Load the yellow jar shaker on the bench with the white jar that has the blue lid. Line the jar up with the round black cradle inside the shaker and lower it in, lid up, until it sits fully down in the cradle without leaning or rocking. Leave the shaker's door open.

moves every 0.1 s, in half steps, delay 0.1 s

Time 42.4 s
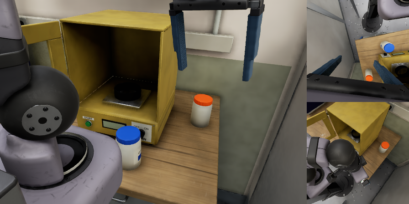C529 R531541355519598508420510560128e451466313

hold
R500510504504496500500
R502526511510490502500
R503550527521482502500
R503572542530474501500
R503588548535474498500
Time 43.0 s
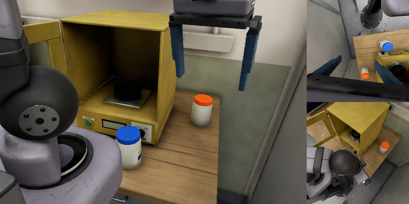C529 R531549359516596521415503552128e451466313

R503594548534476496500
R504594546531480492500
R501592541525484490500
R498588538517486489500
R495586536511486487500
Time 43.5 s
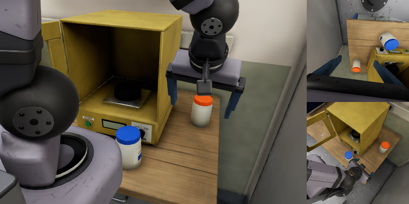C529 R531575371514586548406496534128e463465318

R490588537501484485500
R486590537491482484500
R474588529479478483500
R462582515466472483500
R458572510460468481500
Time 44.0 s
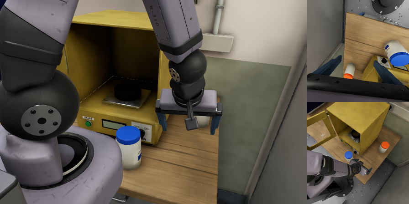C529 R527599379517589543402511516128e481469328

R446560501452460475500
R436546493440452471500
R433526490440444466500
R430510488443440465500
R435498492447436465500
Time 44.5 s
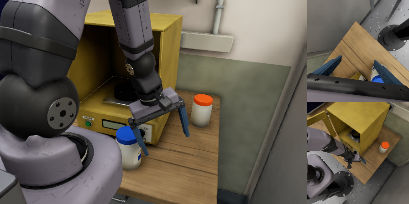C529 R512610378532595507413532462128e477472345

R435492497450432464500
R438486504455430466500
R440480511460428465500
R442474518462428466500
R443472525463428467500
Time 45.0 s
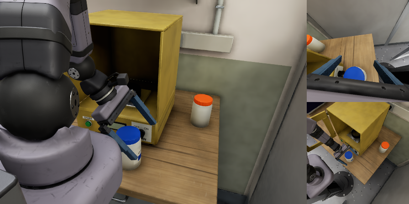C529 R496606378562578500469524408128e457476357

R447474531470434472500
R456476532476444478500
R467482526482458485500
R478488519488472491500
R487494512493486495500
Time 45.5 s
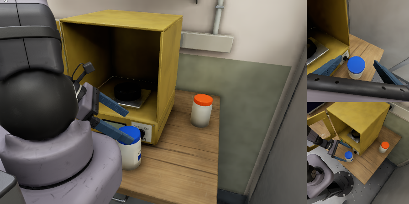C529 R484599386574565519523502403128e441479356

hold
hold
hold
hold
R504510500500498500500
R506524500501498498500
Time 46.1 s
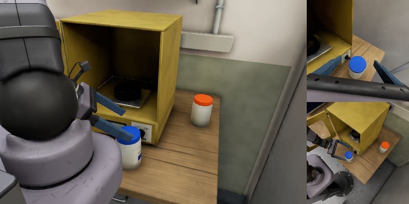C529 R483599387574564521527500404128e440479356

R511542500501500496500
R514558503501500496500
R516566502502502494500
R516566502502504494500
R514556503501504496500
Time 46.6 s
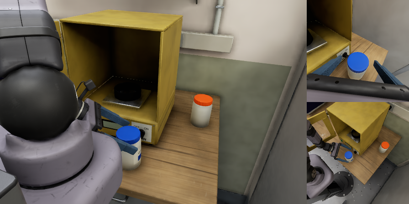C529 R487613387577561521527500404128e434491368

R512542502501502498500
R508530501501502498500
R504518501
R500508500
R500502500
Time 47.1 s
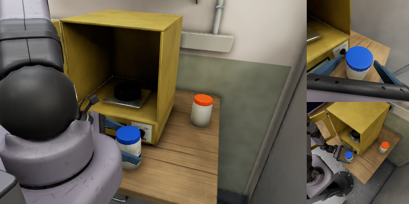C529 R489622388578559520524500403128e432503377

hold
hold
R500500500500500500460
R500500500500500500460
R500500500500500500460
R500500500500500500485
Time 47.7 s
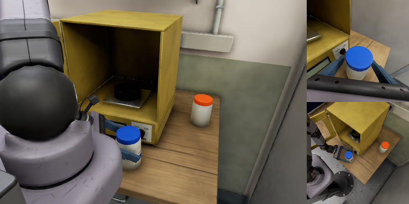C529 R489622388578559520524500403092e432504377

hold
hold
R500494500
R500482500500500500494
R498460499
R494440500500498500500
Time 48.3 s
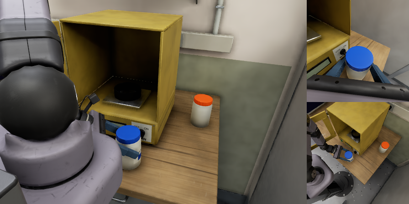C529 R489621388578559520525500403081e433502376

R489426502500496500500
R485424505501494498500
R487438506501494498500
R489456506501494498500
R493474506
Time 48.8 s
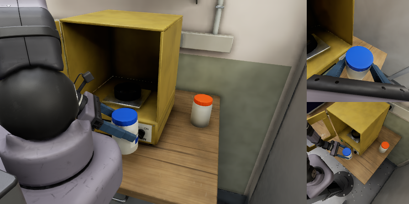C529 R486604389577559523528500404081e436486363

hold
hold
hold
R498498499
R495490502500498500500
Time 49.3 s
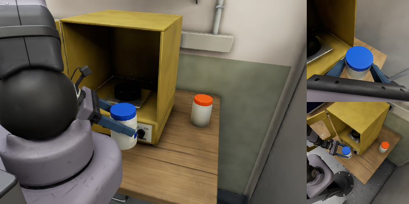C529 R485601390577559524530500405081e437483361

R491478507500494500500
R484460520500486500500
R478442536500478500500
R479436556501470498500
R485440573501464498500
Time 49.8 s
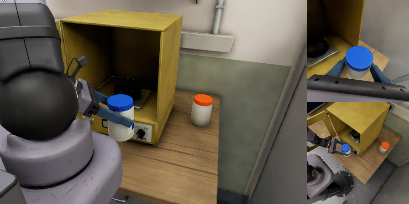C529 R482593394574559531539500408081e440477353

R495448581501464498500
R501458582503464499500
R501468577503462499500
R501474571501462498500
R498478566501462498500
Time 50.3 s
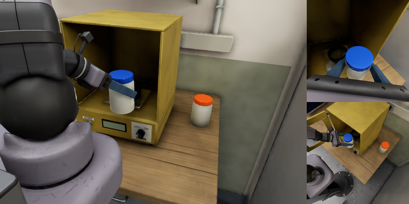C529 R480581415559559555568500426081e450471344

R496484561500464500500
R495486558500464500500
R495490554502464501500
R495492554502462501500
R495494552500464500500
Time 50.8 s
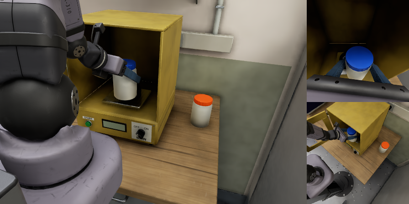C529 R479577432537559572589500454081e457469342

R497494552501468498500
R497496552501472498500
R500498549500478500500
R504500546500484500500
R505498538500490500500
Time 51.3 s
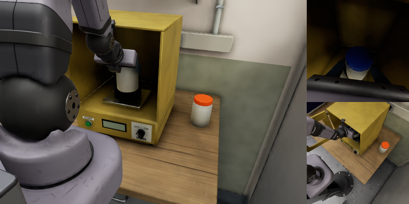C529 R478577446515559579598500482081e463471347

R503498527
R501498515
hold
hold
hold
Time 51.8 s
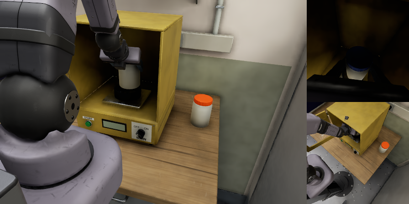C529 R478577453511559580599500486081e465473351

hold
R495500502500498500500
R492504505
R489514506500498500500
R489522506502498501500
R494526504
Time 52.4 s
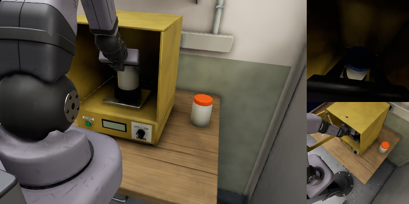C529 R477580454510559580599500488081e464474353

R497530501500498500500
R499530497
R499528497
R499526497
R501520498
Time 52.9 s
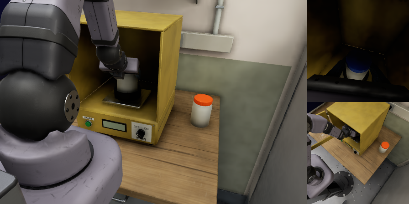C529 R476587455509559581599500489081e465478360

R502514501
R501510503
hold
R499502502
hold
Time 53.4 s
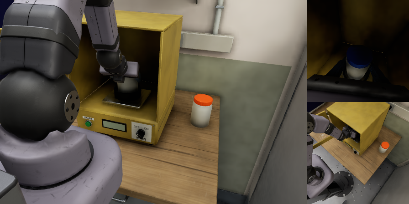C529 R476590455509559580599500489080e466480362

hold
R500498500
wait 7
R500500500500500500540
R500500500500500500540
R500500500500500500540
R501502498500500500514
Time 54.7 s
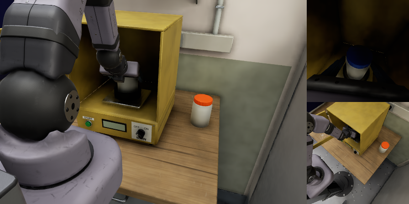C529 R476590455509559580599500489114e466480362

hold
hold
R499500497
R497500486
R495498473498500499500
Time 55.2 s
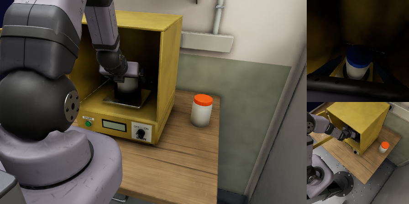C529 R476590454509559580599500489128e466480362

R492494448492500499500
R490492426487500501500
R487490411477500504500
R487490410471500504500
R491490424471500504500
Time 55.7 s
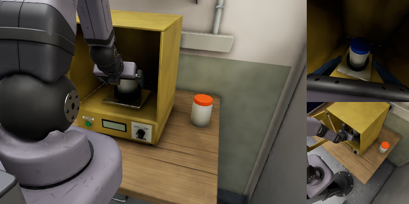C529 R474588439508567574599500489128e464473350

R492492441473500503500
R494496459480500503500
R496498477489500502500
R499500491494500500500
R501500498
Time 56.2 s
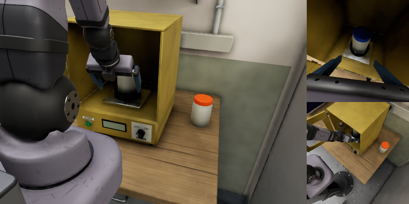C529 R472586424507580559599500489128e462468337

R500500500
hold
hold
hold
hold
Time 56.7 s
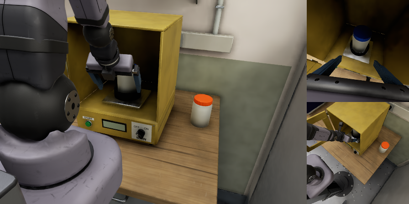C529 R472586424507581558599499489128e462468336

hold
hold
hold
hold
hold
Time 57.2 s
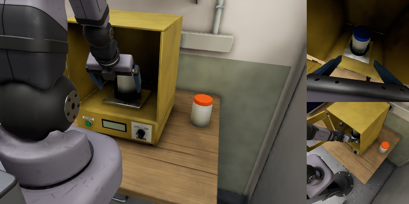C529 R472586424507581558599499489128e462468336

done
